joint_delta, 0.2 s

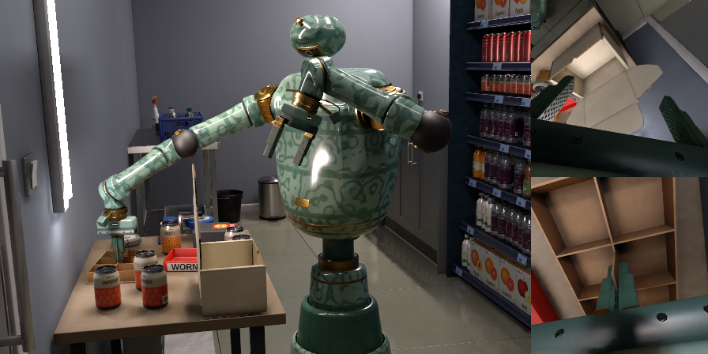R joints 68 36 -83 47 104 -82 -15, 558 -381 847, 0 0 -100, 76 -65 0, 1. L joints 78 61 -48 130 128 -117 -156, 408 226 1193, 34 -24 -91, 93 21 29, 110. Torso joints 399. Base. Camera 1394 1368 1417, -62 -76 -18, -77 63 -4

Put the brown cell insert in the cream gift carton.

R515523501545507474528499 L500501500501500500500500 B500500500
